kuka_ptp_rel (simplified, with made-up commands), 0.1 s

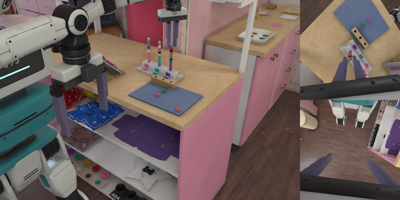R joints 113 7 -87 93 -67 94 -93, 371 37 235, 0 0 -100, 0 100 0, 128. L joints 49 104 -45 59 -85 99 -77, 225 754 182, 0 0 -100, -60 -80 0, 21. Torso joints 378. Base. Camera 853 -380 665, -47 71 -52, 84 55 -1

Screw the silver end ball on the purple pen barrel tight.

L: PTP_REL {A1 -0.63, A2 0.14, A3 0.26, A4 0.04, A5 0.34, A6 -0.18, A7 10.65}
